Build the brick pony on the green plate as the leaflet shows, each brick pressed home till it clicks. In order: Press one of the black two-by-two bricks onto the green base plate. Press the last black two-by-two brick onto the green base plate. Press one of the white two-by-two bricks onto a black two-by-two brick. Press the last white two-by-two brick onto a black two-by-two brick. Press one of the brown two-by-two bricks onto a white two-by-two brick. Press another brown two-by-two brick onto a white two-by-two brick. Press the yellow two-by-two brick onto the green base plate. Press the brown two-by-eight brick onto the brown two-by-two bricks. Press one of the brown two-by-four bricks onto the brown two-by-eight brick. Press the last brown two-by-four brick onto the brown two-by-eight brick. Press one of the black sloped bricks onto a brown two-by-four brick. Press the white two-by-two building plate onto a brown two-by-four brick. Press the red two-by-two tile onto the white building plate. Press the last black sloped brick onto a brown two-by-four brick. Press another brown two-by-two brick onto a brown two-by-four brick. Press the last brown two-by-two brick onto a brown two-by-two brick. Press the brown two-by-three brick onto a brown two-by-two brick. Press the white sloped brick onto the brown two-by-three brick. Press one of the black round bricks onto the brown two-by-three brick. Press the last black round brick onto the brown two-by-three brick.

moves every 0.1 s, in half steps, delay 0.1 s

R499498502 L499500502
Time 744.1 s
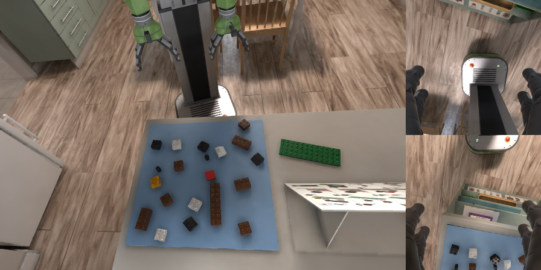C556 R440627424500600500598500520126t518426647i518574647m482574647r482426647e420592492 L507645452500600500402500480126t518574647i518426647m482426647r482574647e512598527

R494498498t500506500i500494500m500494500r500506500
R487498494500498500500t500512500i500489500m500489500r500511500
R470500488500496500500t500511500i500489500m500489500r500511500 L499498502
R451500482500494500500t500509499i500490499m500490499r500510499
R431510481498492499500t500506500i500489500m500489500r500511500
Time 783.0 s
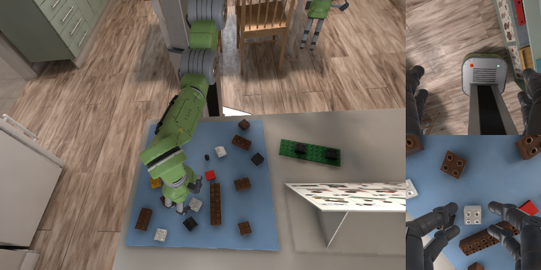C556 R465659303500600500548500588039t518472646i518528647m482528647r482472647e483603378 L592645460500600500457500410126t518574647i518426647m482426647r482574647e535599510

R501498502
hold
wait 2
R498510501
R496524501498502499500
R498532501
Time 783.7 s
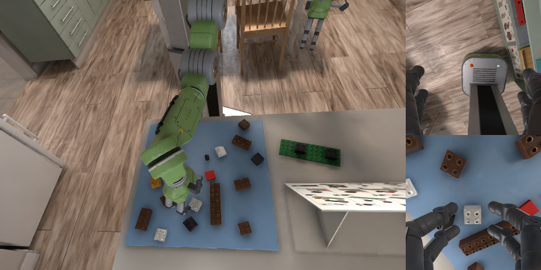C556 R465661303500600500548500588039t518472646i518528647m482528647r482472647e483604378 L592645460500600500457500410126t518574647i518426647m482426647r482574647e535599510

R499530502
R499524502
R499516502
R499508502
hold
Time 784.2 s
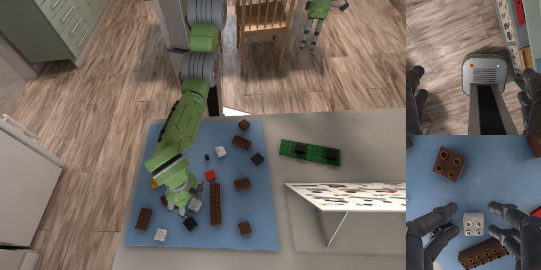C556 R465667303500600500549500587039t518472646i518528647m482528647r482472647e483606378 L592645460500600500457500410126t518574647i518426647m482426647r482574647e535599510

R499498504
hold
hold
hold
Rm500492502r500509501
Rm500483495r500517495
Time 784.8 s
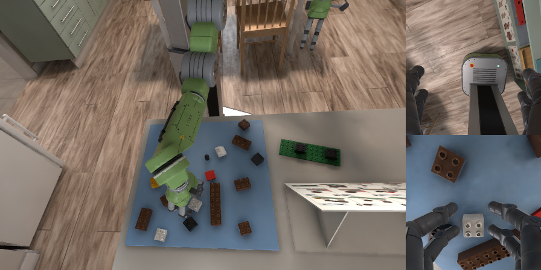C556 R465668303500600500549500587039t518472646i518528647m482527647r482474647e483606379 L592645460500600500457500410126t518574647i518426647m482426647r482574647e535599510

Rm500483495r500517495
Rm500483494r500517494
Rm500484493r500516493
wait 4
R501488502
R503476503
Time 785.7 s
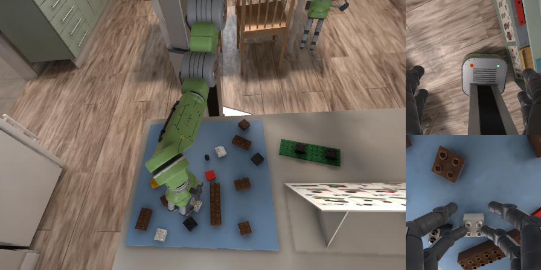C556 R465667303500600500549500587039t518472646i518528647m482518645r482483645e483606379 L592645460500600500457500410126t518574647i518426647m482426647r482574647e535599510

R515458506
R532444511
R561444519500498500500
R584454525502496501500
R599470531502494501500e534492528 Le500502500
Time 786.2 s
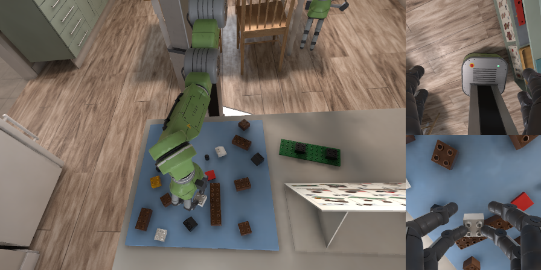C556 R475656306500600499548501588039t518472646i518528647m482518645r482483645e488604383 L592645460500600500457500410126t518574647i518426647m482426647r482574647e535599510

R604482535502494499500
R606494537501496498500
R604500537501496498500
R606500537501494498500
R606498537502494499500
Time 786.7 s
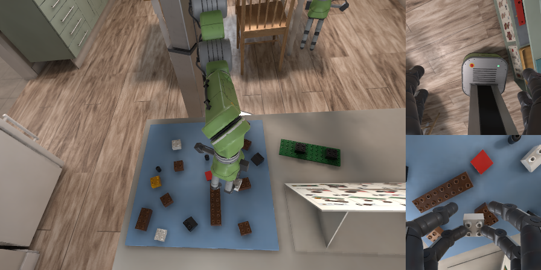C556 R503653315499600499544501590039t518472646i518528647m482518645r482483645e496605391 L592645460500600500457500410126t518574647i518426647m482426647r482574647e536599510

R605500539502494499500
R604500537501494498500
R604502537501494498500
R604500535501494498500
R604500535501494498500
